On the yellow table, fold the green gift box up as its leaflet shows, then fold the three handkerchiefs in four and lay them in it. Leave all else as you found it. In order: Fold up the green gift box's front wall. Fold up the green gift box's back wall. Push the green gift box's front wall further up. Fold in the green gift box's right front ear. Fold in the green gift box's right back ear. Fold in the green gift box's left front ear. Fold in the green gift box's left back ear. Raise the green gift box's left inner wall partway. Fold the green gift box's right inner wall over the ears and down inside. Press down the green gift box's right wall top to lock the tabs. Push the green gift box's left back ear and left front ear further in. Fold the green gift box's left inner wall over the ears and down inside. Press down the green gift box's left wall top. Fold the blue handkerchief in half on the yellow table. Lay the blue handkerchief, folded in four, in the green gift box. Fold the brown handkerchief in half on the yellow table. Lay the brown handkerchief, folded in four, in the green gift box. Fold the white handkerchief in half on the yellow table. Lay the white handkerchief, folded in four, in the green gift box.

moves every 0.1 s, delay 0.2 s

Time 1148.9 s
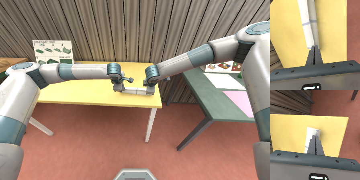C541 R527618376507586551489551415002e596521327 L477618382506586551490551415002e391553328 E500541

R498508487506500499500e494506505 L498508487506500500500e495508497
R499507487506500499500e493508505 L499507487506501500500e496508498
R499506488506500499500 L499506488505501500500
R498505488505500500500 L499505488505500499500
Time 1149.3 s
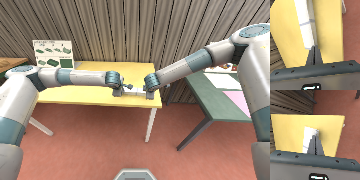C541 R526621372507582557490557419002e594523328 L477621378506582557490557419002e389556327 E500541

R498504488504500500500 L499504488504500499500
R499504488504500500500 L499503489504500499500
R499503489 L499503489504500500500
R500503490503500499500 L499503490
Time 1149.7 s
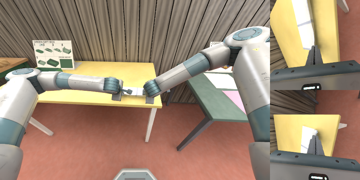C541 R526623368507579561490562422002e592525330 L477623374507579561490562422002e388558326 E500541

L499502493502500500500
R500500496 L500500496
R500499498501500500500
hold
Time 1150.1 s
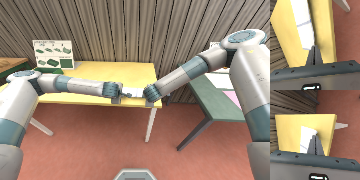C541 R525624366508577563490564424002e591527331 L476624372507577564490564424002e387560325 E500541

hold
hold
R501498501500500500510 L500498501500500500510
R501497502500500500518 L500496503500500500518
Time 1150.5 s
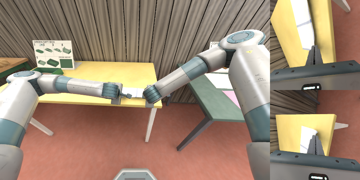C541 R525624366508577564490564424002e591527331 L476624372508577564490564424002e387560325 E500541

R501495504 L501495504
R501495504 L501495503
R500493501 L501493500
R500492497 L500492497
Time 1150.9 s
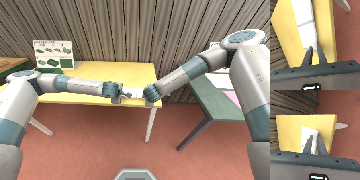C541 R526623367508577564490564424020e592526330 L476623373508577563490564424020e388559326 E500541

R499489492 L499489493
R499487489 L499487489
R498484487 L499484487
R499483486e498486496 L499483486500499500503
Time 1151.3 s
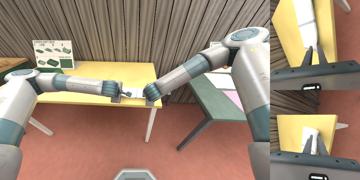C541 R525621365508577564490564424020e592524330 L476621371508577564490564424020e387558325 E500541

R500485489499500500500 L499484490497499500503
R502488494497500500503 L500486495494498500500
R503491498495500501500 L500487499491497500500
R505491500494500501500 L501487501490496499503
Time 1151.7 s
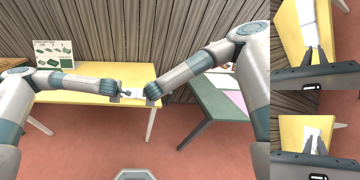C541 R525616362508577563490563423023e592520328 L476616368507578562491562422023e387554325 E500541

R505490500494500501500 L501487501488496499500
R506490500493500501500 L502487501487496499503
R507490500493500501500 L502487501486496499500
R508490501492500501504 L503488502486495498500e507485503
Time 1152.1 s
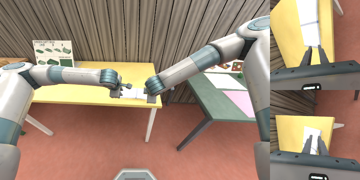C541 R527613362507581558490558419023e596517326 L476612369505585552495552415029e388550326 E500541

R508489501492500501500 L503490502487493498500e509488504
R509489502492500501500 L504492502488491498505
R509488502492500501500 L504493503489489498500
R510488502491500501504 L504493504490486498503
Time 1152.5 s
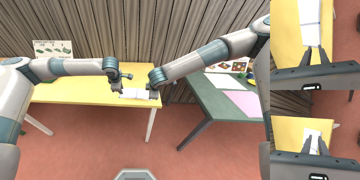C541 R529610363506586550489550414027e601514322 L477609370504592539502539408034e391546327 E500541

R511488502491500501500e514492490 L505494505491485498500
R512488503492499501500 L507494506491484498500
R514487503493499501500 L508495506491483498500
R515488504493499501500 L509495506491483498505
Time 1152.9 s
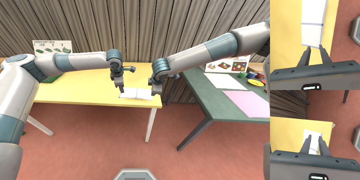C541 R533607364505591541489542410031e605511319 L478607372501596528518528406037e396544329 E500541

R517488505493499500500 L510495506491483498500
R518488505493498500504 L511495507491483498503
R519487506494498500500 L512496507491482498500
R520487506494498500500 L512497506490482498503
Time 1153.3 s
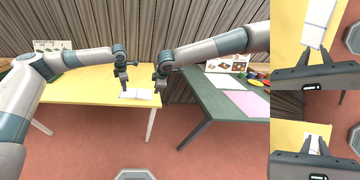C541 R538603366504594534490534407035e610511315 L481606374498598518536517409045e403544332 E500541

R521487507494499500500 L513497505490482497500
R522488507493499500500 L512498504491482497503
R522488507493499500500 L512498504492482498500
R523488508493498500504e511502494 L512499505493482498503
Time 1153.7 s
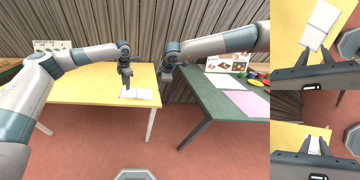C541 R544599368503596527492527404035e616511312 L485605376499600506555506417051e410545334 E500541

R522488508494498500500e510502494 L512499505496482499500
R522488508494498501500e508502495 L512500505498481499500
R521489507494499500500 L512501504500481500500
R520488508494499500503 L512501505500481500505
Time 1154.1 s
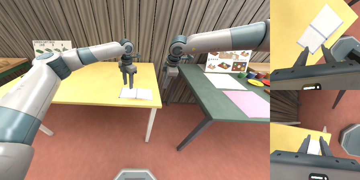C541 R552596371502598520494520402039e619512310 L489605378500600500571500429054e416545336 E500541

R518489508494499500500 L511502505500481500500
R518489508495498500500 L511503505500482500500e515501503
R517489508495498500500 L511504504501482500500e513499502
R516489508495498500504 L511504503501483500504
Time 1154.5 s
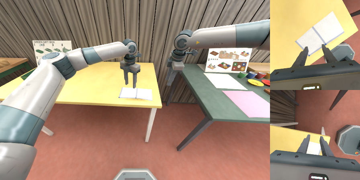C541 R558592373501599513495513401042e621513309 L493606380499600499584500446059e420545337 E500541

R515489508495498500500 L511504503501483500500
R514490508495498500500 L510505503500484499500
R513490507496499500500 L510505503500485499500
R512491507496499500503 L510506502500486499504
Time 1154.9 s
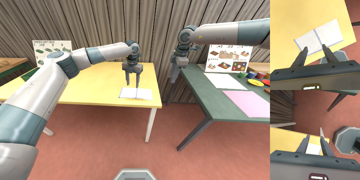C541 R564589376501600507497507400046e621513309 L497608381499600500593501463063e424545338 E500541

R512491506496499500500 L510505501500486500500
R511492507496498500500 L508505501500487500500
R510492506 L508505501500488500500
R508493506497499500500 L507504501501490500500
